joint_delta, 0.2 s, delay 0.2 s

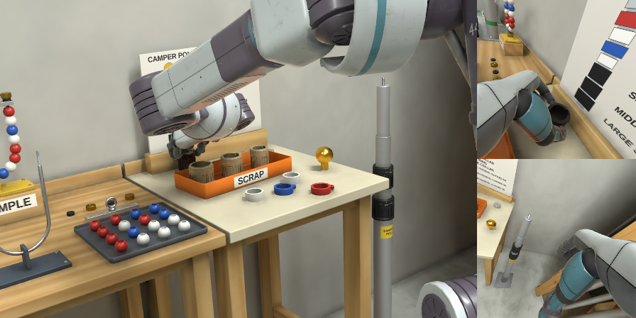R joints 7 106 9 134 70 -56 58, 540 -364 1166, 0 0 -100, 100 0 0, 119, tips 21 -14 152, 30 130 154, 6 130 155. L joints 75 37 -77 71 13 -80 159, 917 396 880, 70 7 -71, 11 -99 1, 29, tips 21 -24 153, 22 -92 155, 9 -55 83. Torso joints 526. Camera -815 522 1367, 95 -15 -29, -18 -98 -7

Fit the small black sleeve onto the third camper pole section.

R503499499500500499499500t500500500i500500500 L525522503561517463482485t503468492i505532491m500500497
